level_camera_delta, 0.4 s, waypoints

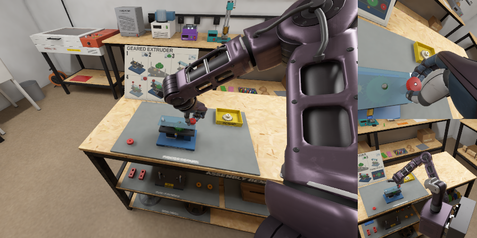R 50 363 397, 0 100 0, 69 0 72, 24, tips 12 21 104, 20 57 105, 5 58 105, -9 36 47, -18 35 43. Base. Head -24 42. Camera 492, 0 67 75, 100 0 0

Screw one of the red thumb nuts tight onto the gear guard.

R500500499500411499507t500496500i500503500m500503500r501499501l501499501 B500500500 E501500
